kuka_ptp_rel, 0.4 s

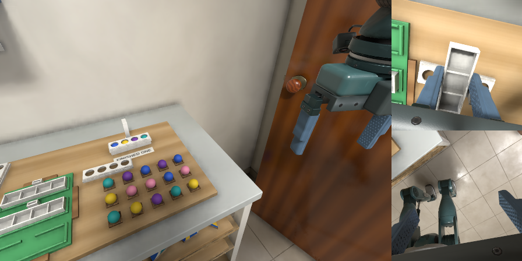R joints 129 64 -95 122 -60 106 -119, 323 -258 256, 0 0 -100, 0 -100 0, 110. L joints 121 105 -113 119 -94 100 34, 291 474 82, 0 1 -100, -32 95 1, 35. Torso joints 354. Base. Camera 116 -10 448, 81 -10 -58, -12 -99 0

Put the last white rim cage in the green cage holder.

L: PTP_REL {A1 -1.95, A2 -5.13, A3 -0.53, A4 4.87, A5 2.45, A6 -3.07, A7 -19.56}
L: GRIP(33.4)
